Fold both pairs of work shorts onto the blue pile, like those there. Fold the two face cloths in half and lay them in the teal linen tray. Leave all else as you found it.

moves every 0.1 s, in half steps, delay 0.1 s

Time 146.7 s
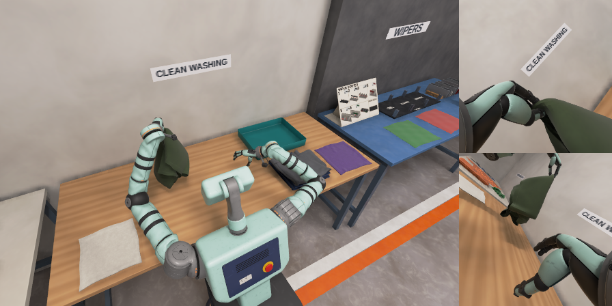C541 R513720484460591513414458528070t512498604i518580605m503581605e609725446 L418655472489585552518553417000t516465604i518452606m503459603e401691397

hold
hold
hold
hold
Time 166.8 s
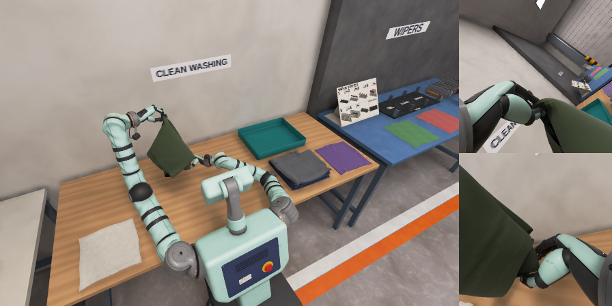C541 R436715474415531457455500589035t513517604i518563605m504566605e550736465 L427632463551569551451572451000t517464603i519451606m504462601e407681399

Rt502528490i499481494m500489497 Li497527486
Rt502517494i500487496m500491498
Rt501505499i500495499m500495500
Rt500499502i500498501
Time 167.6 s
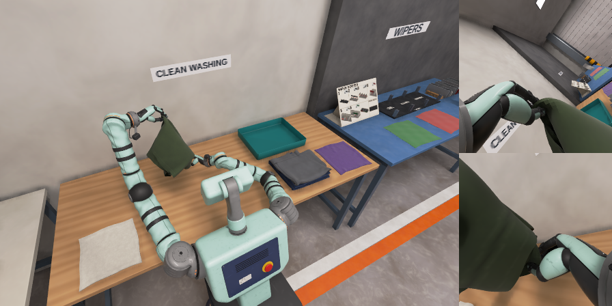C541 R436715474415531457455500589003t514536602i517549604m504554604e550736465 L427632463551569551451572451000t517463603i518450607m504462601e407681399

Rt500505499i500495499m500497500
Rt501512495i500490496m500494498
Rt502515493i500488495m500494498
Rt503521489i499484493m500493497
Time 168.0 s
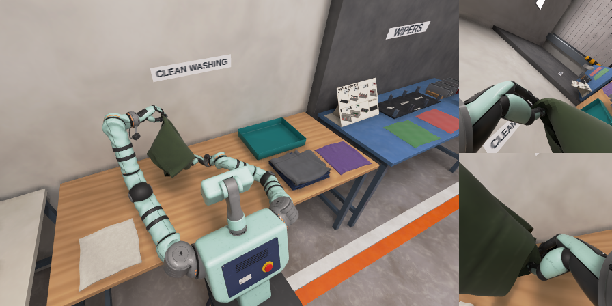C541 R436715474415531457455500589000t513537602i518547604m504549603e550736465 L427632463551569551451572451000t517463603i518450607m504462601e407681399

Rt503521489i498483493
Rt503521488i498483492m500494498
Rt502522488i497482492m501494498
Rm501494498
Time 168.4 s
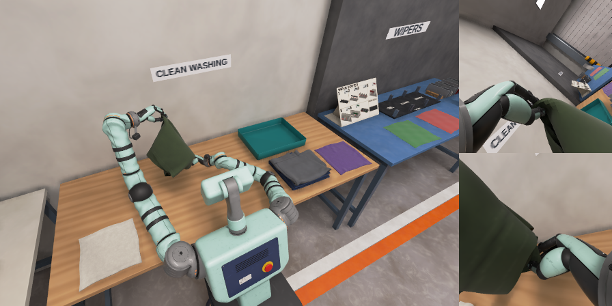C541 R436715474415531457455500589000t514539601i519547604m503547603e550736465 L427632463551569551451572451000t517463603i518450607m504462601e407681399

Ri499481491
Rm500493497
Rt504522487
hold
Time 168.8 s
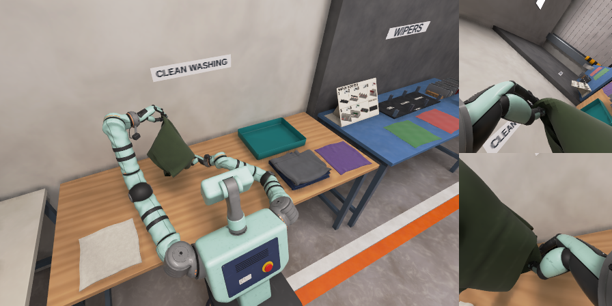C541 R436715474415531457455500589000t513539602i517547605m503547603e550736465 L427632463551569551451572451000t517463603i518450607m504462601e407681399

hold
hold
hold
hold
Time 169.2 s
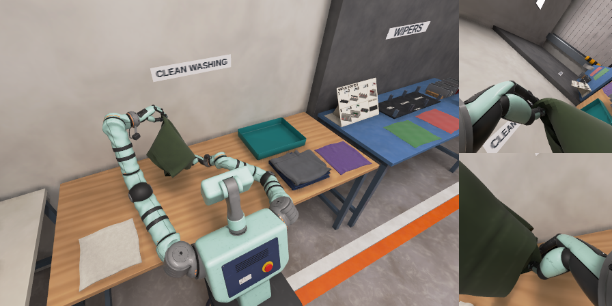C541 R436715474415531457455500589000t513539602i517547605m503547603e550736465 L427632463551569551451572451000t517463603i518450607m504462601e407681399

hold
hold
hold
hold
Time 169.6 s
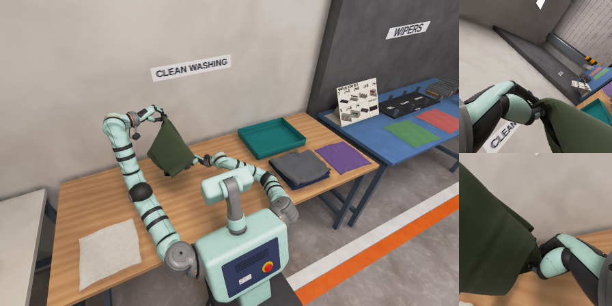C541 R436715474415531457455500589000t513539602i517547605m503547603e550736465 L427632463551569551451572451000t517463603i518450607m504462601e407681399

hold
hold
hold
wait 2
R522484508502502499500 L501502494500498500500
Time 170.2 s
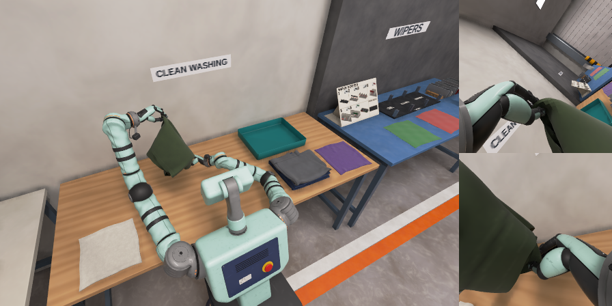C541 R436715474415531457455500589000t513539602i517547605m503547603e550736465 L427632463551569551451572451000t517463603i518450607m504462601e407681399

R541470518503504500500 L499510496498496501500
R548464520503504500500 L501512494498496501500
R548464520 L501510494498496501500
R546464522502502499500 L499510496498494501500
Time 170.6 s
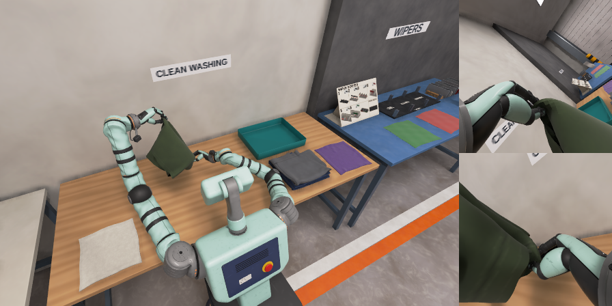C541 R444710479414532460457499590000t513539602i517547605m503547603e556733467 L426635462550570552452571449000t517463603i518450607m504462601e406684399

R546466522502504499500 L498510494498494501500
R548466520502504499500 L498512494498496501500
R548466520 L501510494498496501500
R546466522503502500500 L499510496498496501500
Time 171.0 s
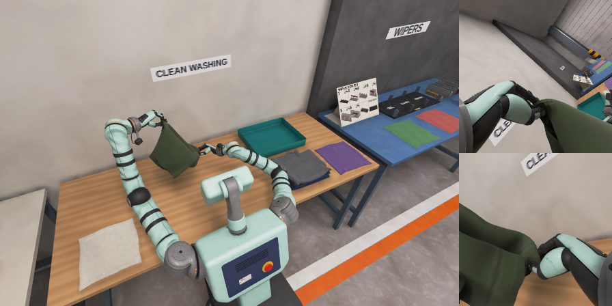C541 R456702485414533462460499591000t513539602i517547605m503547603e567726468 L425639462546571553453570446000t517463603i518450607m504462601e403689398

R546466522503504500500 L498512494498494501500
R542464520502504499500 L496512493498494501500
R540460517503504497500 L496514493498496501500e500524503
R534456513505506496500 L495520494498494501500
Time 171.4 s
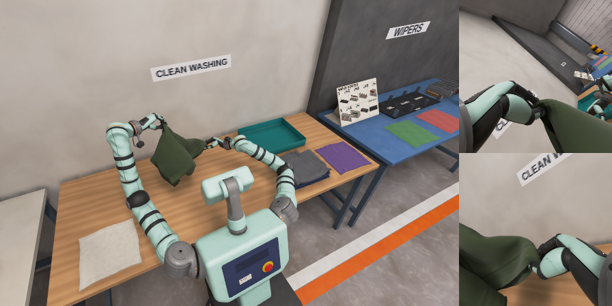C541 R464696490413534465462497592000t513539602i517547605m503547603e572722467 L424642461544572554455569444000t517463603i518450607m504462601e401692398

R527450511505506496500 L492524494498494501500
R521446506506506495500 L491526492497494500500
R518444503506506495500 L491528492496492501500
R515444503506508495500 L491528489497492503500
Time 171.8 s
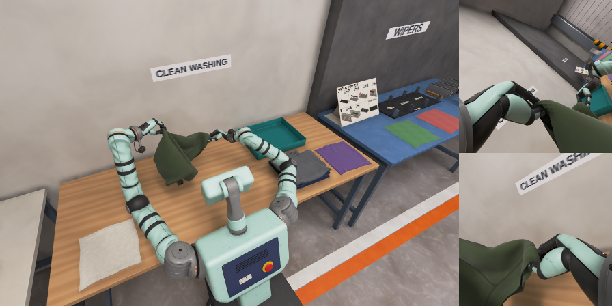C541 R470686493413539471466495594000t513539602i517547605m503547603e575714467 L423648461540573555458568440000t517463603i518450607m504462601e399698397

R517442504506508495500 L492528491498494501500
R518444503506506495500 L491528492498494501500
R518444503507506496500 L491530492497492503500
R517444504507508496500 L492530491497492503500
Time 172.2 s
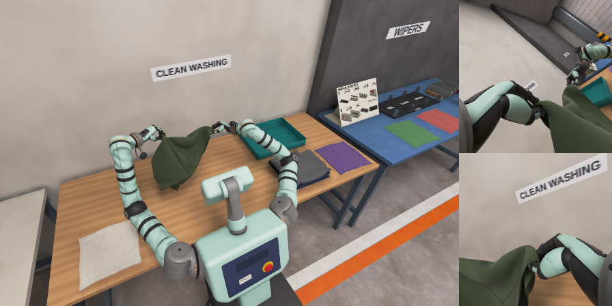C541 R473674494413543477471492595000t513539602i517547605m503547603e575705468 L420656459536574556460567437000t517463603i518450607m504462601e396705395

R517444504506508495500 L492528491497494503500
R514442501508508494500 L495528494496494501500
R509442498508508494500 L497528497496494501500e502530499
R502442496508508494500 L504526499497494503500
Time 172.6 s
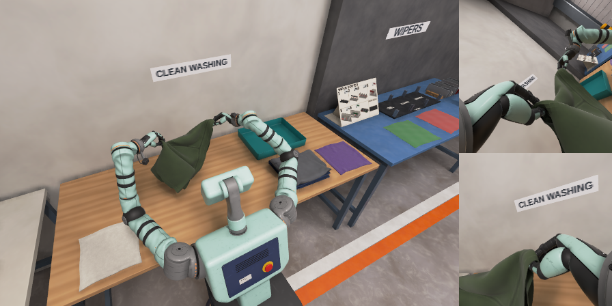C541 R477662496414548485476488596000t513539602i517547605m503547603e574696467 L419663459532576556463565433000t517463603i518450607m504462601e394711392

R495440494509508495500 L513526503497492503500
R488440489511508494500 L517526504497492500500
R486440486512508493500 L519526505497492500500
R483440486511508494500 L522526505497492503500
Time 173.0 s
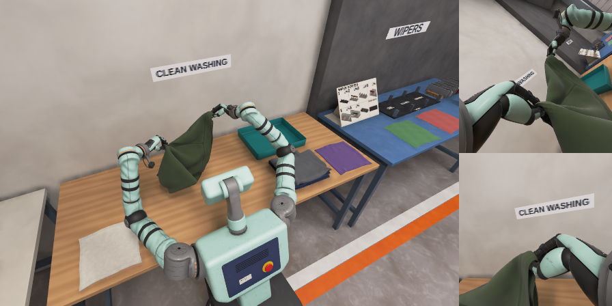C541 R475650495416553493480482596000t513539602i517547605m502547603e568687466 L421670460528578556467563430000t517463603i518450607m504462601e394716392

R484440487511508494500 L524524507497494503500
R484440487512508493500 L522526508497494500500
R484440487512508493500 L521526506497494500500
R483440486511508494500 L521524506497492503500
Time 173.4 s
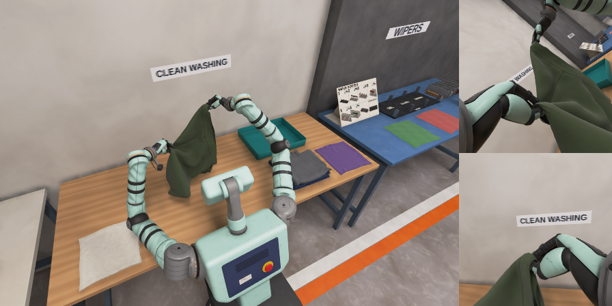C541 R471637493419558502485475596000t513539602i517547605m502547603e559676464 L426677462524579556470561427000t517463603i518450607m504462601e395721392

R483440486511510494500 L522524508497492503500e515524509
R486440486511510494500 L524524507498494501500
R487444487511508494500 L521524506497494500500
R492466491 L513514503
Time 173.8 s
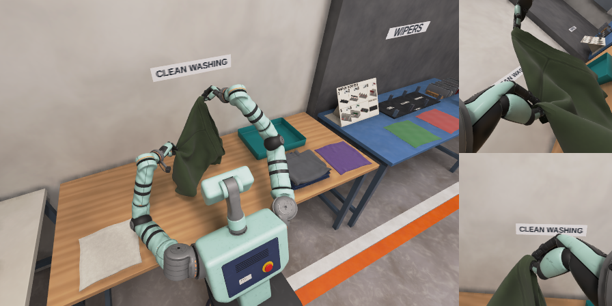C541 R467625491423562511489469594000t513539602i517547605m502547603e550666458 L430683464520581556473559424000t516463603i518450607m504462601e397725393

R498486494 L504502499498498501500
hold
R503496497501500502500
hold
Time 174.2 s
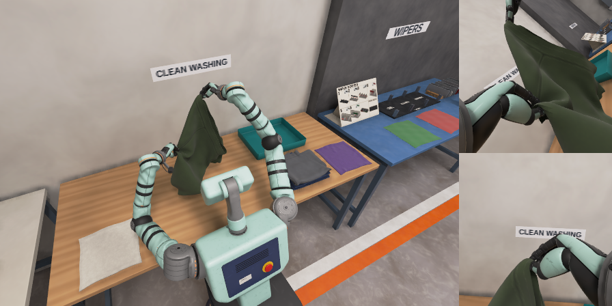C541 R466622491423563514490467594000t512539602i517547605m502547603e547662456 L431685465519581555475558423000t516463603i518451607m504462601e398726393

hold
hold
hold
hold
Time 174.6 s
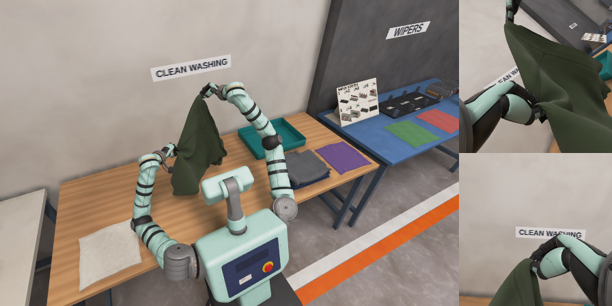C541 R466622491423563514490467594000t512539602i517547605m502547603e547663456 L431685465519581555474558423000t516463603i518451607m504462601e398726393

hold
hold
hold
hold
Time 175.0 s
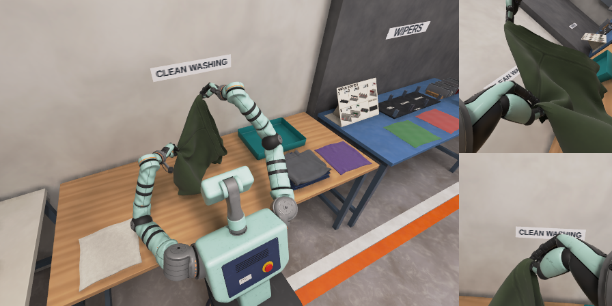C541 R466622491423563514490467594000t512539602i517547605m502547603e547663456 L431685465519581555474558423000t516463603i518451607m504462601e398726393

hold
hold
hold
hold
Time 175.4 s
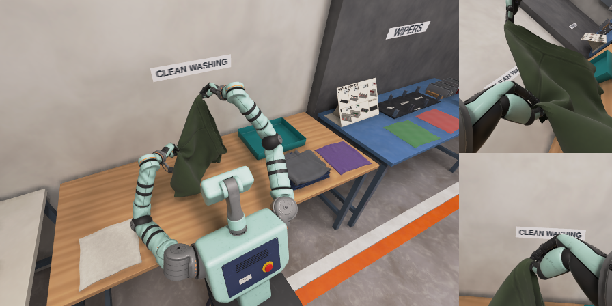C541 R466622491423563514490467594000t512539602i517547605m502547603e547663456 L431685465519581555474558423000t516463603i518451607m504462601e398726393

hold
hold
hold
hold
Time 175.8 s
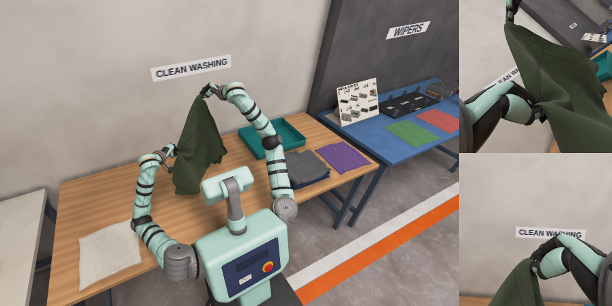C541 R466622491423563514490467594000t512539602i517547605m502547603e547663456 L431685465519581555474558423000t516463603i518451607m504462601e398726393

hold
hold
hold
hold
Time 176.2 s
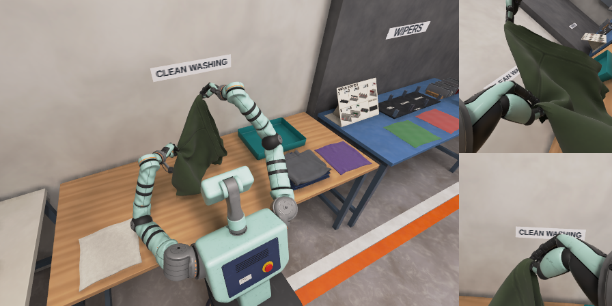C541 R466622491423563514490467594000t512539602i517547605m502547603e547663456 L431685465519581555474558423000t516463603i518451607m504462601e398726393

hold
hold
hold
hold
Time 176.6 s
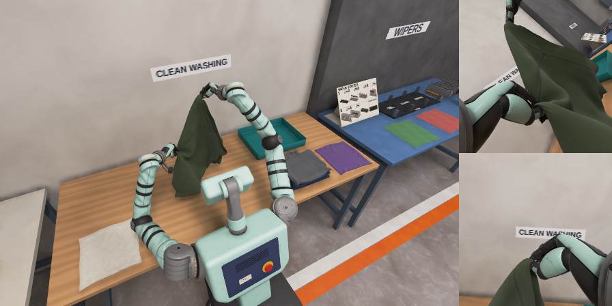C541 R466622491423563514490467594000t512539602i517547605m502547603e547663456 L431685465519581555474558423000t516463603i518451607m504462601e398726393

hold
hold
hold
hold
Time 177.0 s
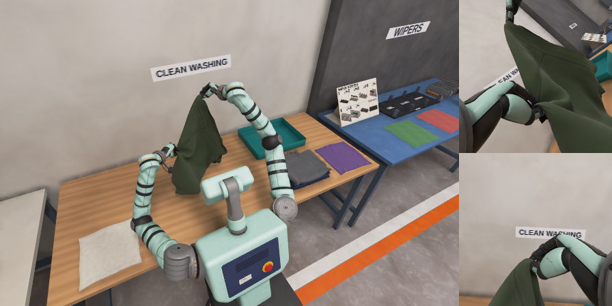C541 R466622491423563514490467594000t512539602i517547605m502547603e547663456 L431685465519581555474558423000t516463603i518451607m504462601e398726393

hold
hold
hold
hold
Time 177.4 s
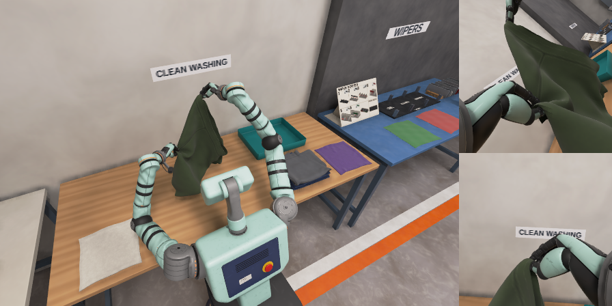C541 R466622491423563514490467594000t512539602i517547605m502547603e547663456 L431685465519581555474558423000t516463603i518451607m504462601e398726393

hold
hold
hold
hold
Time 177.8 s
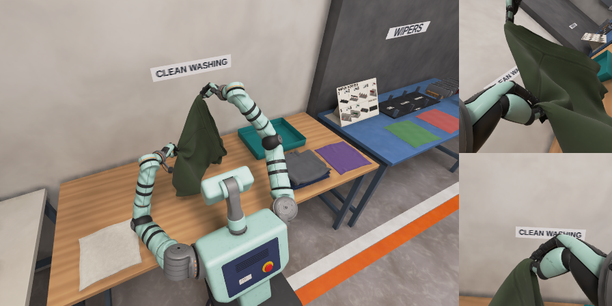C541 R466622491423563514490467594000t512539602i517547605m502547603e547663456 L431685465519581555474558423000t516463603i518451607m504462601e398726393

hold
hold
hold
hold
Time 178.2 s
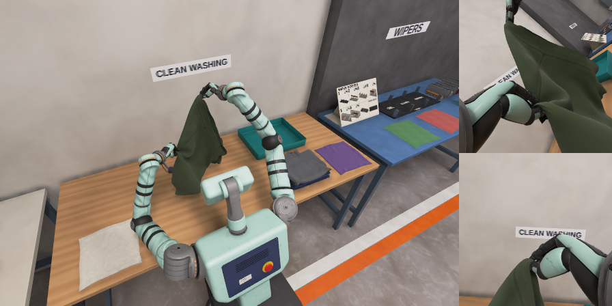C541 R466622491423563514490467594000t512539602i517547605m502547603e547663456 L431685465519581555474558423000t516463603i518451607m504462601e398726393

hold
hold
hold
hold
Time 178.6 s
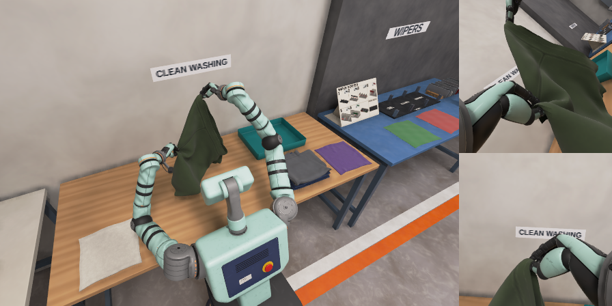C541 R466622491423563514490467594000t512539602i517547605m502547603e547663456 L431685465519581555474558423000t516463603i518451607m504462601e398726393

hold
hold
L503502497502500499500t501472484i497526487m500503499
L503506497t499481490i498519491m500500501
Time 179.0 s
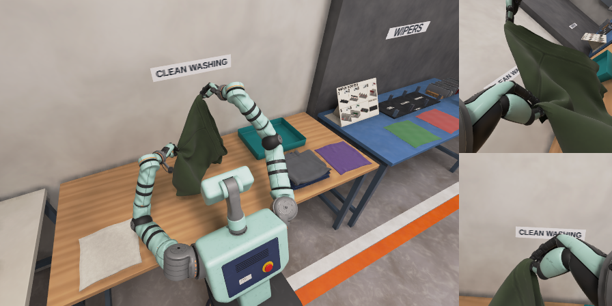C541 R466622491423563514490467594000t512539602i517547605m502547603e547663456 L431685465519581556475559423000t516463603i519451607m503461601e398727393

L500506497t497501499i499504497m500490503
L500506497t496505501i498502499m500491503
L500504497t496512501i498496499m500487502
L500504497t497508501i499498500m500492502
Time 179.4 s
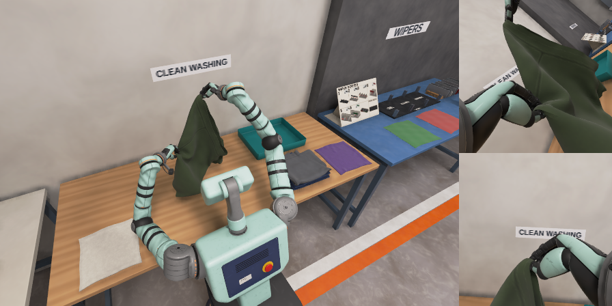C541 R466622491423563514490467594000t512539602i517547605m502547603e547663456 L431687465519581556475559423003t514467604i518451606m503453604e398728393

L502506496t498512500i500493500m500491501
L503506497t500503500i500497500m500498500
L502506499t501506500i500493500m500495500
L500504497t501509500i500490500m500491500
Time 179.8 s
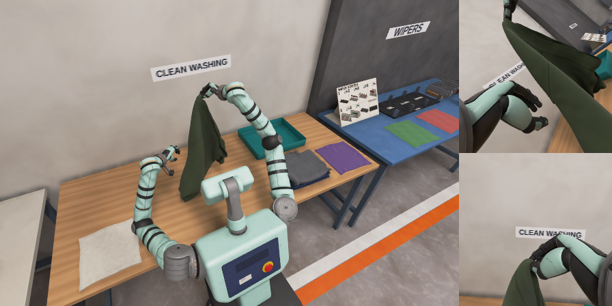C541 R466622491423563514490467594000t512539602i517547605m502547603e547663456 L431689465519581556475559423020t512477604i518446605m503445605e398730392

L502500496t501514500i500485500m500485500
Lt500517500i500483500m500483500
Lt500518500i500482500m500482500
Lt500514500i500486500m500486500
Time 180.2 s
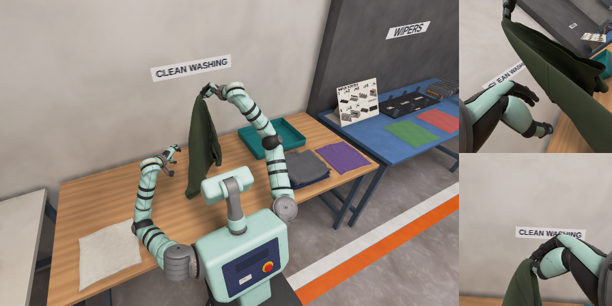C541 R466622491423563514490467594000t512539602i517547605m502547603e547663456 L431690465519581556475559423053t513493605i518428606m503428606e398731392

hold
hold
hold
hold
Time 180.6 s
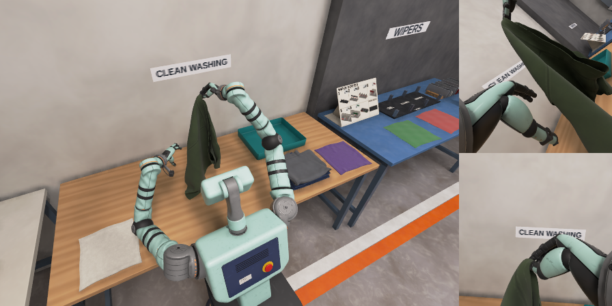C541 R466622491423563514490467594000t512539602i517547605m502547603e547663456 L431690465519581556475559423075t513504605i518417606m503417606e398731392

hold
hold
hold
R502496496500502500500 L498498494
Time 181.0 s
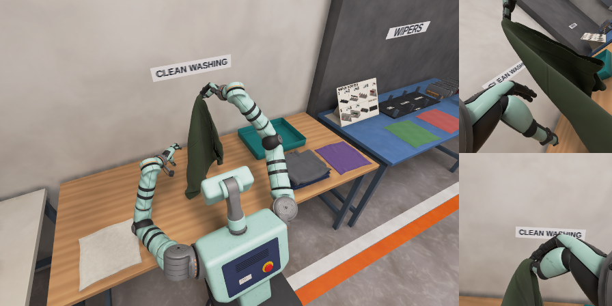C541 R466622491423563514490467594000t512539602i517547605m502547603e547663456 L431690465519581556475559423075t513504605i518417606m503417606e398731392

R496496498500508500500 L487500472
R490494498500514500500 L475500448
R485492494500518500500i499480490 L468502439e473516460
R485492494500518500500 L466502437e474516459
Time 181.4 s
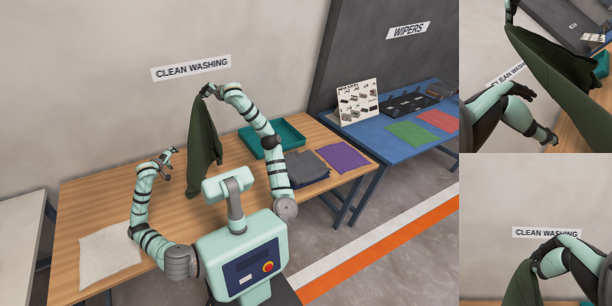C541 R464622491425563521499467595000t513539602i517547605m502547603e544661454 L426691456519581556475559423075t513504605i518417606m503417606e393733385

R487492497501518502500 L469502437e473512455
R490492500501520502500 L469502437e475510451
R490494498500518500500 L469502437498500501500e477512449
R489494496502518499500 L472504440t500499500i500502500m500502500
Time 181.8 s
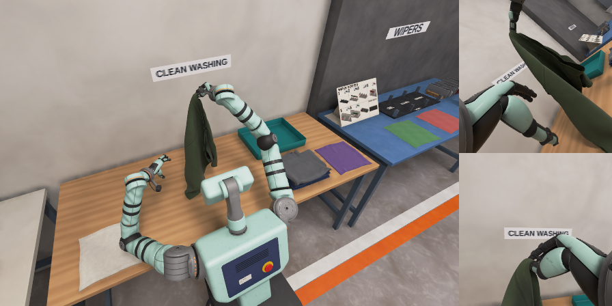C541 R461621492428562530510467594000t513539602i519547605m503547603e540659452 L420692444519580556475559424075t513504605i518417606m503417606e388735377

R489494496505522496500 L490514456503498500500t500495501i500503501m500501500
R490494498508524494500 L510524474506496498500t500498500i500501500
R490494498511526491500 L519528482506496498500t500496501i500502500m500501500
R490494498511526491500 L522528482506496498500t500487501i500508501m500504500
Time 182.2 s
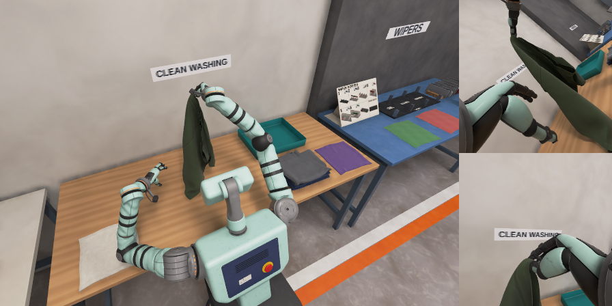C541 R459621492437564544524463589000t513539602i519547605m503547603e534656448 L419696436518579559477562425070t513501605i518419606m503418606e386740368

R491494495511526491500 L522528482507496496500t500499499i500502499m500503499e526552491
R491494495511526491500 L520528481509496498500t500496500i500502500m500502500e531554493
R489494496511524491500 L520528481507496499500t500506499i500496499m500501500e530550489
R500498497500500500500 L499498498500500500500t500500499i500500499m500502500
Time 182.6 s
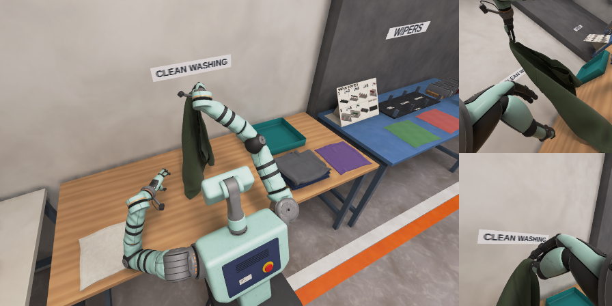C541 R457619492451563560538454580000t513539601i519547605m503547603e526653441 L423701433517575564480566428061t513496605i518423606m503421605e391750365

Lt500494500i500505500m500504500
Lt500486500i500509501m500505500
Lt500485499i500510500m500506499
L495496497i500508500m500505500
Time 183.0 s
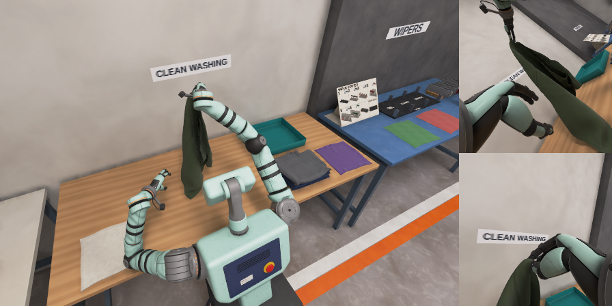C541 R458620492449564558537455581000t513539601i519547605m503547603e525653441 L423701433517575564480567428045t513486605i518430606m503426605e391750365

Lt500508499i500498499m500501500
Lt500515500i500491499m500495500
Lm500495500
Li500495500
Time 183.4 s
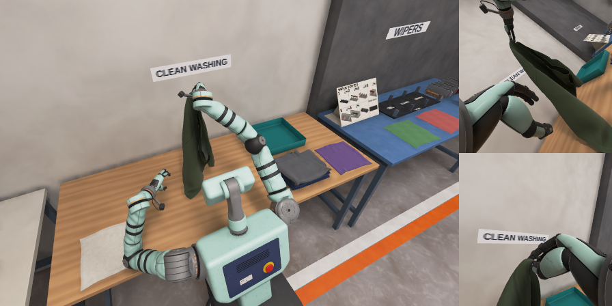C541 R457620492449564558537455581000t513539601i519547605m503547603e525653441 L423701433517575564480566428054t513493604i518427605m503426605e391750365

hold
hold
hold
hold
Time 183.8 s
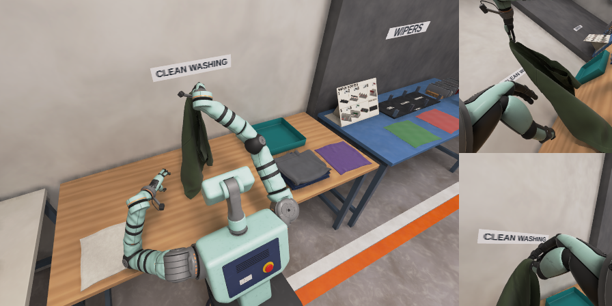C541 R457620492449564558537455581000t513539601i519547605m503547603e525653441 L422701433517575564480567428061t513497604i518424605m503424605e390750365

hold
Le493494485
Le468474451
Le453454427
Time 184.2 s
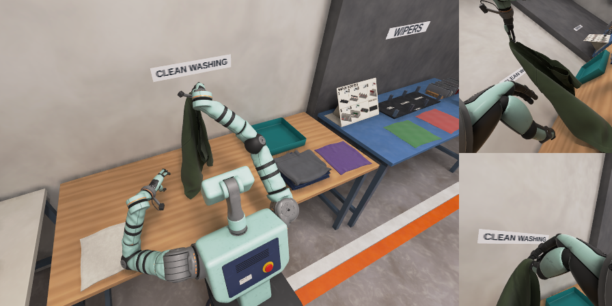C541 R457620493450564558537455581000t513539601i519547605m503547603e525653441 L422701433517575564480566428061t513497604i518424605m503424605e389749364

Le452440420
Le458432421
Le468424423
Le476418427
